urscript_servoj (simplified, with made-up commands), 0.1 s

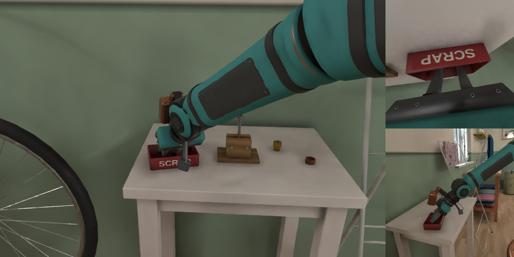R joints -53 3 117 -17 15 21, 515 579 831, 48 52 -70, -73 68 0, 33. Camera -163 184 1214, 83 41 -38, 45 -90 1
servoj([-0.9281, 0.0591, 2.0467, -0.2961, 0.2549, 0.3601])
rq_move(179)

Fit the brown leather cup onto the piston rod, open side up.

servoj([-0.9264, 0.0269, 1.9955, -0.2219, 0.3354, 0.2817])
